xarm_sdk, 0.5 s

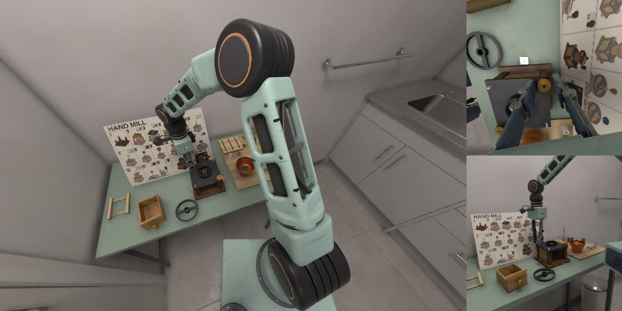R 424 335 118, 0 0 -100, 86 51 0, 36. Base. Camera -4 135 690, 64 0 -77, 0 -100 0
arm.set_servo_cartesian([423.6, 334.7, 118.4, -180.0, 0.2, 121.0])
arm.set_gripper_position(220)
base.move(0.0, 0.0, 0.0)

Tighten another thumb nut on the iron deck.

arm.set_servo_cartesian([422.5, 333.4, 117.9, -179.9, 0.2, 184.7])
base.move(-0.1, 0.1, 0.0)
